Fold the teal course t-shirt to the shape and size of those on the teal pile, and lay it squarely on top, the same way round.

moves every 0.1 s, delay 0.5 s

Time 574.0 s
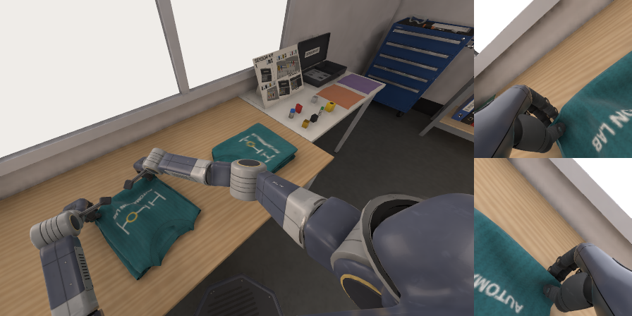C549 R405654355489599508418486556002t517541623i523559627m505558627r487551623l472550609e507594313 L370654314491599510569514429000t524457622i522439627m504444625r488450622l472449609e431633226

R496499494 L498499492 B500502492
R496499494500499501500 L498499493500499500500 B501501493
R497499495500498501500 L499499494500498500500 B501501494
R499499496 L500499496 B500501495
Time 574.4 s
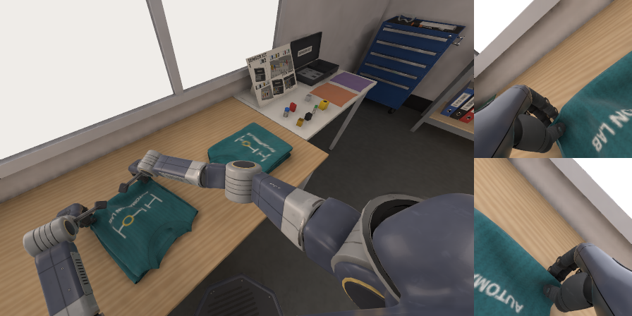C549 R402654352489599508416486553002t517541623i523559627m505558627r487551623l472550609e504594311 L368655309490599510571514431000t524457622i522439627m504444625r488450622l472449609e433634225

R499499497 L499499496 B500501495
R499498496 L499499495500499500500 B500500496
R499498497500499500500
L501499498 B500500499
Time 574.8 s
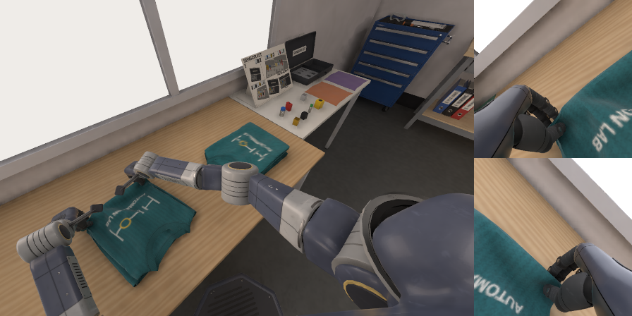C549 R399654350488599507415486551002t517541623i523559627m505558627r487551623l472550609e502593310 L367654306490599510573514433000t524457622i522439627m504444625r488450622l472449609e435634225

R501499499
hold
hold
hold
